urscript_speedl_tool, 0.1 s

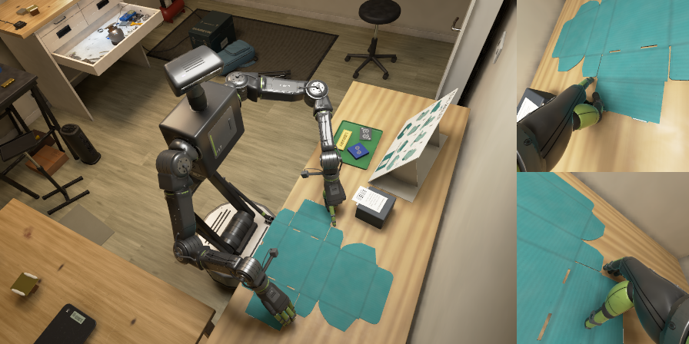R -60 1261 380, -3 100 4, 76 5 -65, 96, tips 15 -12 123, 21 106 124, 4 106 126, -13 107 122, -28 104 102. L 154 1272 783, -6 97 22, -23 -23 94, 0, tips 28 -83 88, 26 -144 97, 5 -40 64, -9 -38 58, -21 -38 54. Base. Camera 2138, -8 79 60, 99 11 0

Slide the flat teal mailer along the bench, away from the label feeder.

speedl(in_tool([0.014, -0.021, -0.002, 0.00, 0.00, 0.00]), a=5) # right
rq_move(0) # right
set_thumb([0.000, 0.000, 0.000]) # right
set_index([0.000, 0.000, 0.000]) # right
set_middle([-0.010, 0.004, -0.010]) # right
set_ring([0.000, 0.000, 0.000]) # right
set_little([0.000, 0.000, 0.000]) # right
speedl(in_tool([0.024, -0.003, 0.012, 0.00, 0.00, 0.00]), a=5) # left
rq_move(255) # left
set_thumb([0.000, 0.000, 0.000]) # left
set_index([0.000, 0.000, 0.000]) # left
set_middle([0.000, 0.000, 0.000]) # left
set_ring([0.000, 0.000, 0.000]) # left
set_little([0.000, 0.000, 0.000]) # left
set_base([0.000, 0.000, 0.00])
